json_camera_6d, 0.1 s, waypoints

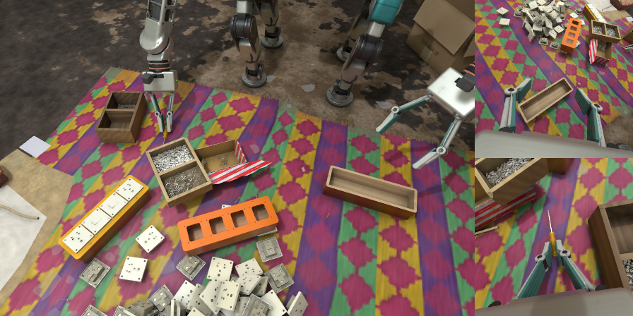R -239 -106 1005, 1 93 37, -100 1 0, 11. L 374 -29 694, -57 68 46, -44 -72 54, 104. Camera 772, -1 -59 -81
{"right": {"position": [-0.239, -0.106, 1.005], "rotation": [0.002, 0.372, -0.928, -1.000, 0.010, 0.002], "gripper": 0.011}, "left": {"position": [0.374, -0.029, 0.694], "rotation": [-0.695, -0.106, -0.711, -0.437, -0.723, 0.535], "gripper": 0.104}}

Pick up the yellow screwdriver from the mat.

{"right": {"position": [-0.240, -0.105, 1.005], "rotation": [0.000, 0.372, -0.928, -1.000, 0.005, 0.002], "gripper": 0.000}, "left": {"position": [0.374, -0.029, 0.693], "rotation": [-0.695, -0.106, -0.711, -0.437, -0.723, 0.535], "gripper": 0.104}}
